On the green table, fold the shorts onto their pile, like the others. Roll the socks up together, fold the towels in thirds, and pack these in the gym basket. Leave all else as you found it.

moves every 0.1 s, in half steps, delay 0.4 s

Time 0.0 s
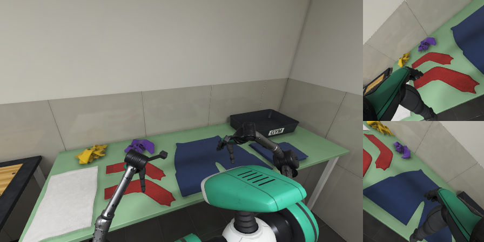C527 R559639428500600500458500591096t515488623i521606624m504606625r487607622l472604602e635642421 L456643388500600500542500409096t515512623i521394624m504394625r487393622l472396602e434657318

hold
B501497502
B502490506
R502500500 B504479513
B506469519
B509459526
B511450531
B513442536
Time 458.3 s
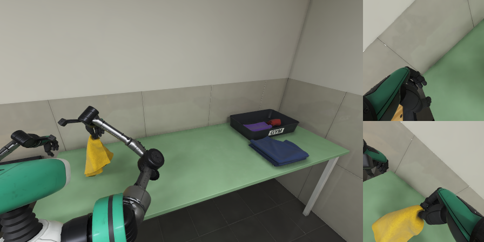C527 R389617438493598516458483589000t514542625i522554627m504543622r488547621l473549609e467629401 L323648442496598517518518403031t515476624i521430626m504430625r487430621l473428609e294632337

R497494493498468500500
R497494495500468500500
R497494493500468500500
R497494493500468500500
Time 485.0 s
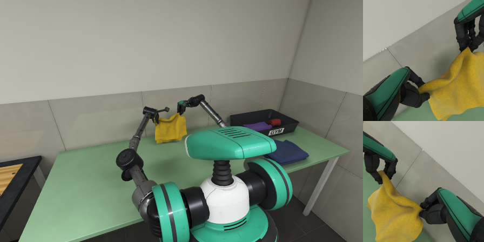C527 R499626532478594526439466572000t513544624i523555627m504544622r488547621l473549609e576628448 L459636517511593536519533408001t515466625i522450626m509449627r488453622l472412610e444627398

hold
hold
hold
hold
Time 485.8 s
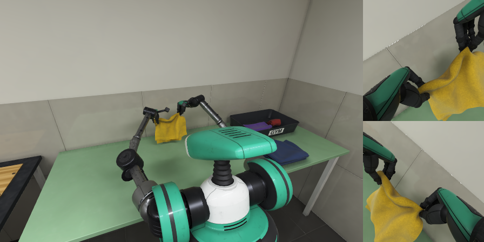C527 R499626532478594526439466572000t513544624i523555627m504544622r488547621l473549609e576628448 L460636517511593536519534408001t515465625i522450626m509449627r488453622l472412610e444627398

hold
hold
hold
hold
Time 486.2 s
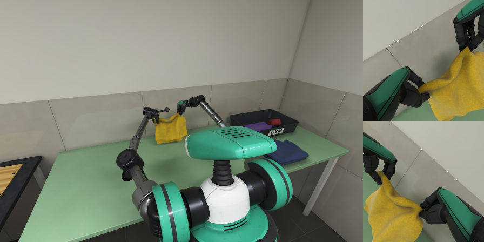C527 R499626532478594526439466572000t513544624i523555627m504544622r488547621l473549609e576628448 L460636517511593536519534408001t515465625i522450626m509449627r488453622l472412610e444627398

hold
hold
hold
hold
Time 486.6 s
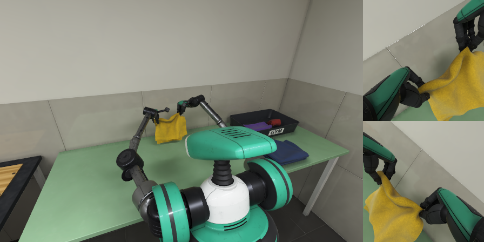C527 R499626532478594526439466572000t513544624i523555627m504544622r488547621l473549609e576628448 L460636517511593536519534408001t515465625i522450626m509449627r488453622l472412610e444627398

hold
hold
hold
hold
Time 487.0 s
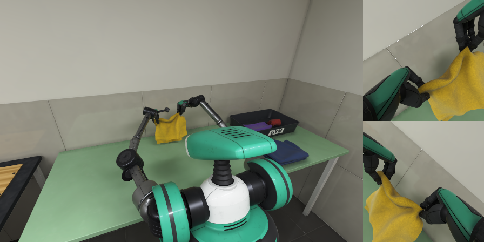C527 R499626532478594526439466572000t513544624i523555627m504544622r488547621l473549609e576628448 L460636517511593536519534408001t515465625i522450626m509449627r488453622l472412610e444627398

hold
hold
hold
hold
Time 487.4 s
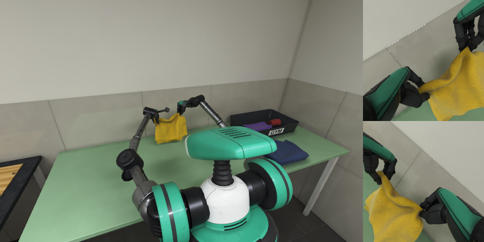C527 R499626532478594526439466572000t513544624i523555627m504544622r488547621l473549609e576628448 L460636517511593536519534408001t515465625i522450626m509449627r488453622l472412610e444627398

hold
hold
hold
hold
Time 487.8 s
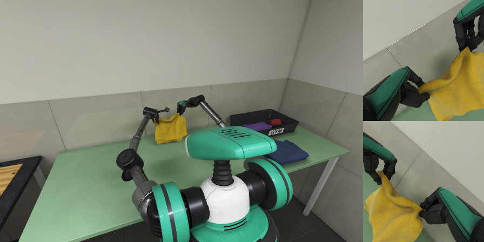C527 R499626532478594526439466572000t513544624i523555627m504544622r488547621l473549609e576628448 L460636517511593536519534408001t515465625i522450626m509449627r488453622l472412610e444627398

hold
hold
hold
R500500500 L500500500
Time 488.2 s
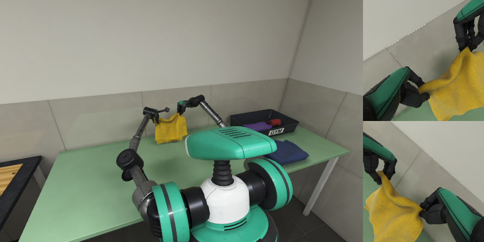C527 R499626532478594526439466572000t513544624i523555627m504544622r488547621l473549609e576628448 L460636517511593536519534408001t515465625i522450626m509449627r488453622l472412610e444627398

R502508500498502500500 L498508500500498500500
R502520502498504500500 L496520499500496502500e494502497
R505534505498506498500e514514502 L492534501497496504500
R505544505498508498500 L492542501497496504500
R509548497496508497500 L495548493495496503500
R508546487496506497500 L500544484495496503500
